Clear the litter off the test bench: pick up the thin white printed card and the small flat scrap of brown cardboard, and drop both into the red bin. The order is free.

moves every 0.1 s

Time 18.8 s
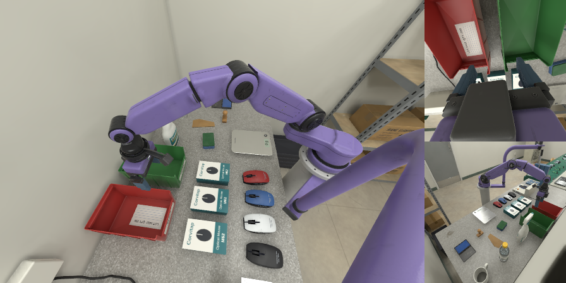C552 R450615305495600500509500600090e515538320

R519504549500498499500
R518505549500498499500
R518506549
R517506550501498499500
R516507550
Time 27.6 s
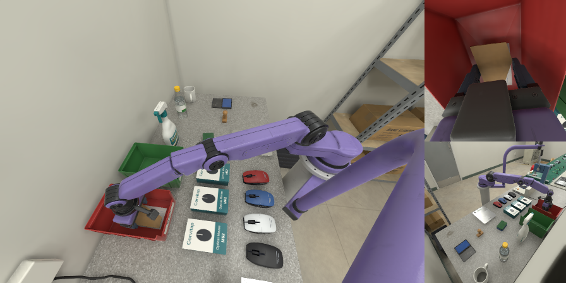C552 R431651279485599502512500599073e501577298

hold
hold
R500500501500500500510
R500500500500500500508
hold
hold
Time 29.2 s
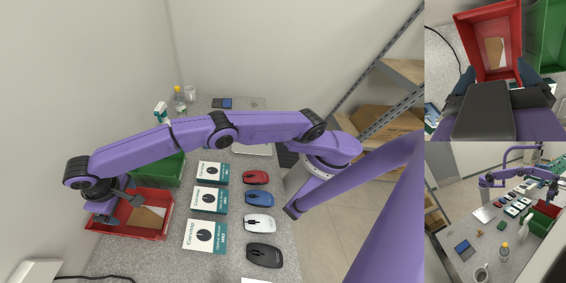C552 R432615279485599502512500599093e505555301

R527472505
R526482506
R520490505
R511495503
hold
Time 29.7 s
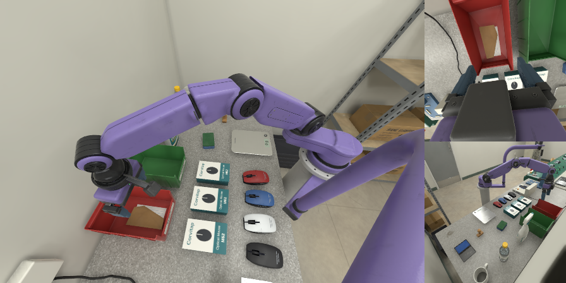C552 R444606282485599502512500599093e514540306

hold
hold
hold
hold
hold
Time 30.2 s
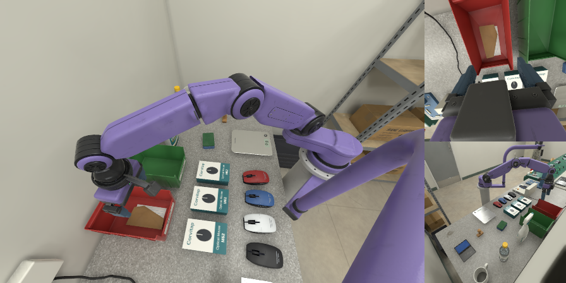C552 R444606282485599502512500599093e514540306

hold
hold
hold
hold
hold
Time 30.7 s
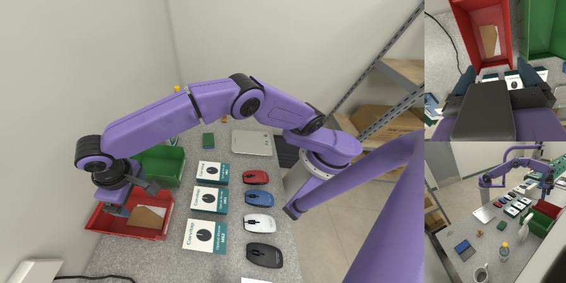C552 R444606282485599502512500599093e514540306

done
